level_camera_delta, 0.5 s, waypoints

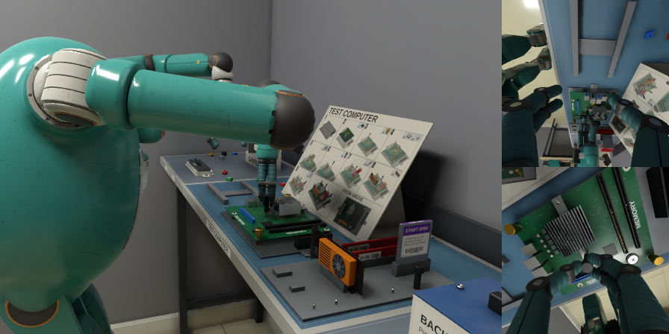R 44 297 971, 1 100 0, -5 0 -100, 5, tips 0 -12 145, 12 10 146, -12 10 146. L -57 210 1188, 13 93 -36, 94 0 35, 68, tips 0 43 145, 12 -42 147, -12 -42 147. Base. Camera 1223, 0 23 97, 100 -2 0

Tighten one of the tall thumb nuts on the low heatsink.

R502499498501625499495t500529483i500476488m500478489 L500500500500500500501t500500500m500499500 B500500500
